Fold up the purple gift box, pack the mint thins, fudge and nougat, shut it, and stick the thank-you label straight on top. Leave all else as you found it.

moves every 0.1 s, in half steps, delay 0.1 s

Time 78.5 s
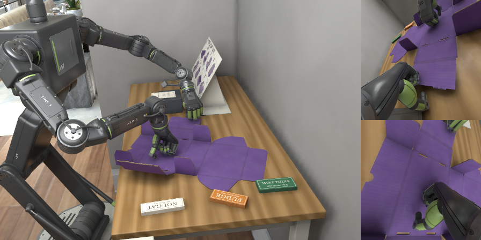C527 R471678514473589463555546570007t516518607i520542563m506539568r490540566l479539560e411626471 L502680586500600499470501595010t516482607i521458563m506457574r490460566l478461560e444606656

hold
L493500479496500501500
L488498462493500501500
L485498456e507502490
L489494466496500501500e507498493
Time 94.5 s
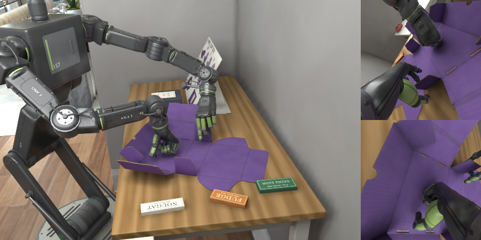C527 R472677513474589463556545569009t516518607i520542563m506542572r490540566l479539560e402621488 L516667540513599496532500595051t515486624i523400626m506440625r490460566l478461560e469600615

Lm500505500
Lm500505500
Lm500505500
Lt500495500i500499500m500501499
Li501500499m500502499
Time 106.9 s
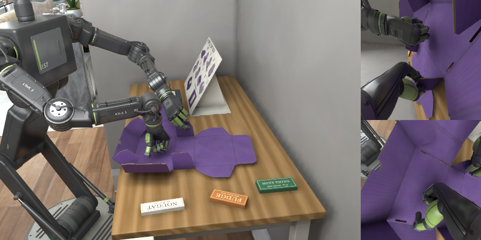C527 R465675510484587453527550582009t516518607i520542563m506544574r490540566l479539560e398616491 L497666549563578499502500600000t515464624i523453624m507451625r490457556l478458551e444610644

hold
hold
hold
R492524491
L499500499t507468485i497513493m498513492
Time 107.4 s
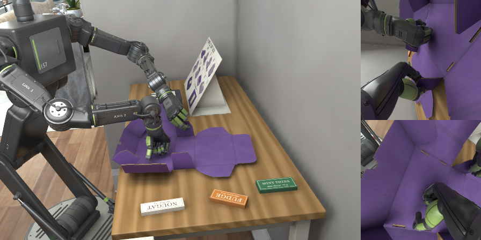C527 R466677511487588455528547584008t516518607i520542563m506540570r490540566l479539560e397617492 L496666549563578499502500600000t515464624i522452624m507452625r490457556l478458551e444610643

L487498501t506472487i497511494m498511493
L476496504500502500500t506475489i498510495m498510494
L467494504501502501500t506477491m499509495
L465492504501502501500t506479492i500510496
L460496502t506480493i498507497
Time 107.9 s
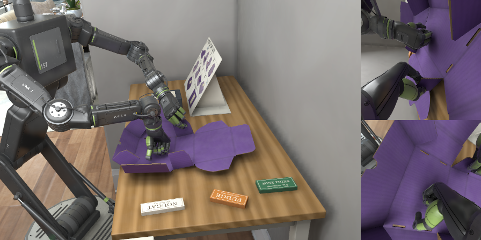C527 R466677511487589455528547584008t516518607i520542563m506540569r490540566l479539560e397617492 L494664550564577498503500600000t514464624i523452624m508452624r490457556l478458551e443610645

L455498502503502503500m497507497
L450500501t507480493i497506498
L449504502501502504500t508480493i498506497m498505497
L452510502500502503500m500504499
L453514501m501503499
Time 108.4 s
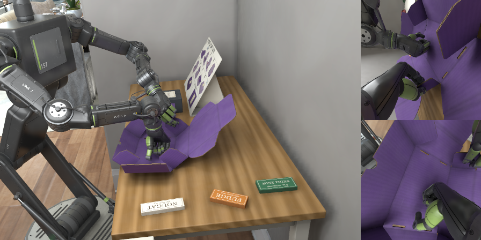C527 R466677511487589455528546584008t516518607i520542563m506540569r490540566l479539560e397617492 L484662551564577498505499600000t513465624i522452625m505452624r490457556l478458551e441612649

L456520501t508481493i499507497m500505498
L462522501t507483494m500507497
L467522501m499507496
L473522501
L483516500
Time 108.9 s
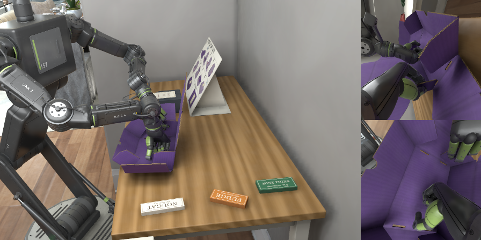C527 R466677511487589455528546584008t516518607i520542563m506540569r490540566l479539560e397617492 L475665551564577497505500600000t515464624i524451625m506451625r490457556l478458551e438616651

Lm500506498
hold
hold
Lt506474489i496512494m500511494
L496508499t507466483i495516492m499515491
L496510499i495516491m499515490
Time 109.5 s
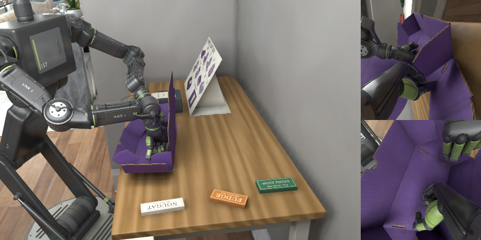C527 R466677511487588455528547584008t516518607i520542563m506540569r490540566l479539560e397617492 L473667551564577497505500600000t515463624i523451625m506451625r490457556l478458551e437617651

Lt508465482i495518491m497517490
L497508500m498516491
hold
hold
R493480490 L499508501
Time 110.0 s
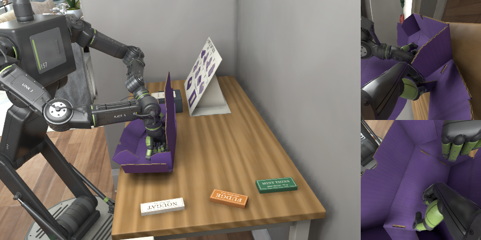C527 R466677511487588455528547584008t516518607i520542563m506540569r490540566l479539560e397617492 L473667551564577497505500600000t516463624i523452625m506451625r490457556l478458551e437618651

R493438490 L499510501
R494404497499498499500
R486400500506492492500 L499510504
R479416498513488485500e474490447
R476436498517484481500
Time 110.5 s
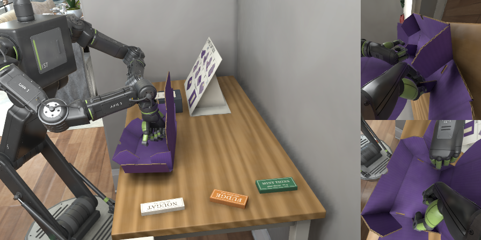C527 R464659510492590456526544586009t516518607i520542563m506544574r490540566l479539560e396614485 L473667551563577497505500600000t516463624i523452625m506452625r490457556l478458551e436618651

R475446497520484478500
R475448497520482478500
R475450497520482478500
R476452498519484479500
R484470498510490487500
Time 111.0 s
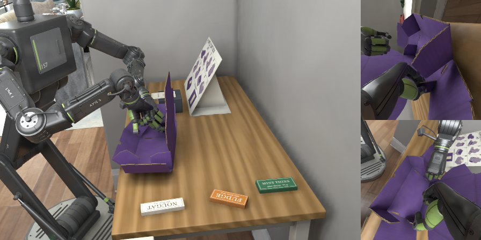C527 R458645510517595473519523595009t516518607i520542563m506544574r490540566l479539560e385615472 L473667551564577497505500600000t516463624i523452625m506452625r490457556l478458551e436618651

hold
R499500501501500501500
hold
Ri500499501
R500498500t501499503i500495512m500500504
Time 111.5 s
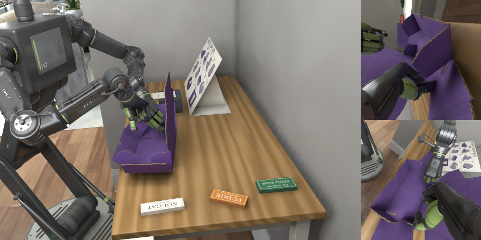C527 R457643510521595477517519597009t516518607i520542563m506544574r490540566l479539560e382616470 L473667551563577497505500600000t516463624i523452625m506452625r490457556l478458551e436618651

Rt501491512i500500540m499505522
Rt502480517i502530559m499528544
Rt499473512i504562548m500551544
Ri505561521m501552527
Rt498490500i501538500m501538508
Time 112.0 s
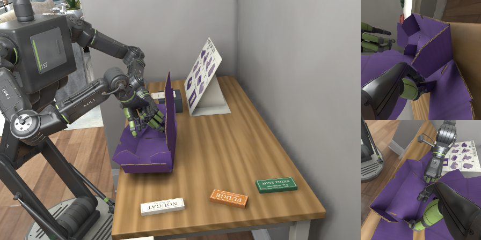C527 R457642510521595477517519597070t517495624i523581628m505579623r490540566l479539560e382616470 L473667551564577497505500600000t516463624i523452625m506452625r490457556l478458551e436618651

Rt499496500i500515497m501518501 Lt507465482m498514492
hold
hold
R466500525506496494500t500508501i500495501m500495499
R431500550510492487500t500515502i500487501m500489500
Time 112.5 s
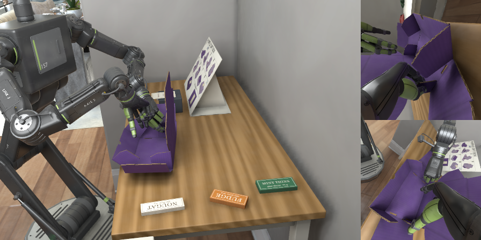C527 R457642510521595478517519597096t515488623i524604625m506606626r490540566l479539560e382616470 L473667551564577497505500600000t516463624i523452625m507452625r490457556l478458551e436618651

R415500559512490486500i500489500m500489499
R417500561512490486500m500488500
R418500559512490486500t500504500i500493499m500488500
R418504559513488488500i500496500m500495500
R424516557513490488500t499501498i500495500m500495500
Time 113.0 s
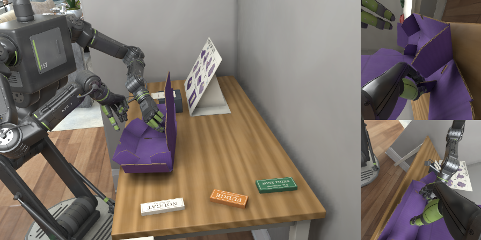C527 R435643527536593490509507599068t516505626i524589625m506587625r490540566l479539560e366624467 L473667551564577497505500600000t516463624i523452625m507452625r490457556l478458551e436618651

R430532551512492489500t500496499i500499500m500499500 L499512504
R453560532507494493500t500508500i500493500m500493499r500501498l500501499
R477584514t500504500i500498500m500499500r500501500l501500500
R490598504
R499592501t500508500i500497500m500498500r500499500
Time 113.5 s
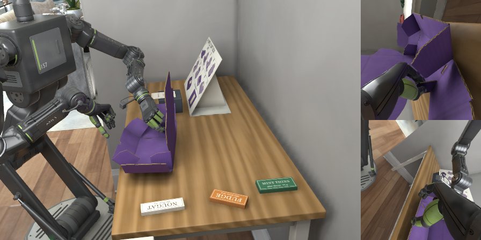C527 R423658536542591498504500600059t515509625i524583625m506583625r490541566l479539559e349631467 L473667551564577497505500600000t516463624i523452625m507452625r490457556l478458551e436618651

R520552500t500501500i500501500m500501500r500499500e498516518
R541506499i500501500e531510518
R548478498
R542470498r500501500
R540470498
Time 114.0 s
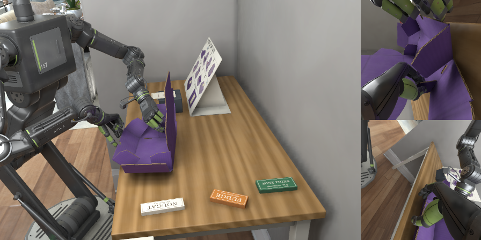C527 R431665536542591498504500600059t515510625i524584625m506584625r490540566l479539560e351635471 L473667551564577497505500600000t516463624i523452625m507452625r490457556l478458551e437618651

R542474498
R542482498
R541490499
R538498499
R534502498m499500501
